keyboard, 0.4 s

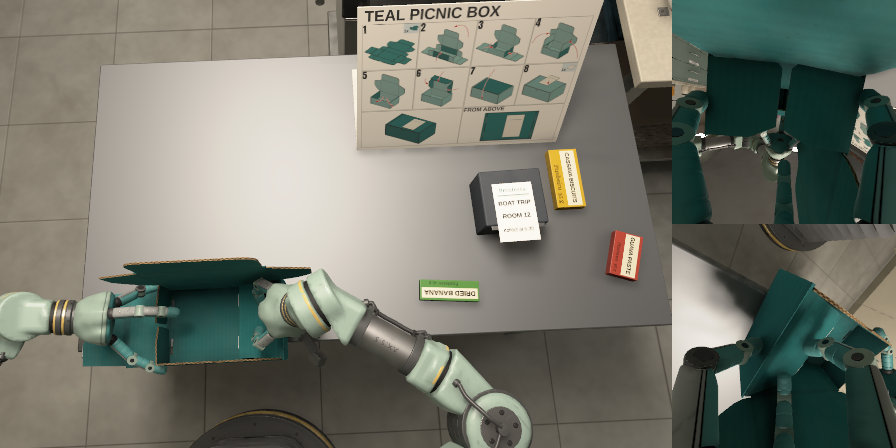R -123 938 78, -41 91 1, -91 -41 -5, 48, tips 0 -35 145, 27 17 145, -25 15 144. L -306 940 69, 95 31 0, -19 59 79, 142, tips 0 90 142, 78 -47 141, -50 -29 153. Base. Camera 1016, 0 97 25, 100 0 0

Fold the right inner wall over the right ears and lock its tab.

R> a1 f11 w1 l8 thumb 0 -2 0 L> a1 thumb -1 9 -3 index 12 -6 -4 middle -13 -8 -4
